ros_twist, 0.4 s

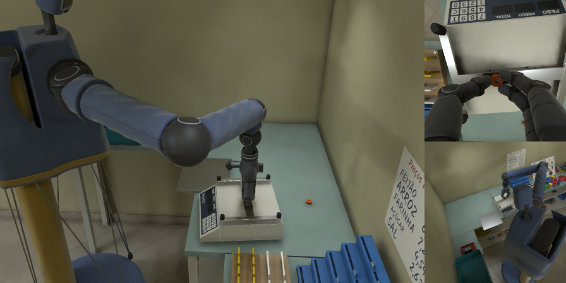R 578 -536 125, 1 -1 -100, 54 84 0, 12, tips 0 -18 176, 15 16 177, -15 16 176. Base. Camera -78 -1553 1048, 39 78 -49, 89 -45 -1

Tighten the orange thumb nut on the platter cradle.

twist: {linear: {x: -0.003, y: 0.002, z: 0.000}, angular: {x: 0.02, y: -0.01, z: -1.80}}
gripper: {position: 0.000}
thumb: {thumb_x: 0.000, thumb_y: 0.000, thumb_z: 0.000}
index: {index_x: 0.000, index_y: 0.000, index_z: 0.000}
middle: {middle_x: 0.000, middle_y: 0.000, middle_z: 0.000}
cmd_vel: {linear: {x: 0.000, y: 0.000}, angular: {z: 0.000}}
